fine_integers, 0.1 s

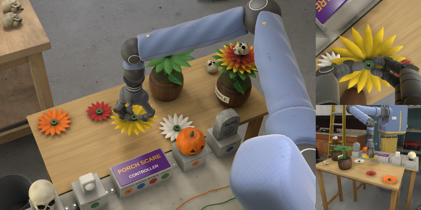R 726 -522 113, 1 0 -100, 96 28 1, 17, tips 0 -22 158, 15 18 160, -15 17 160. Base. Camera 99 415 1499, 32 -57 -76, -86 -51 2
72574,-52189,11306,18716,25078,128,1662,0,-2181,15792,1517,1792,15979,-1517,1670,16048,0,0,0

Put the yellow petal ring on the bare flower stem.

72630,-53964,16632,18850,25032,4,187,0,-1800,15633,1517,1430,15790,-1517,1293,15881,-6,0,1
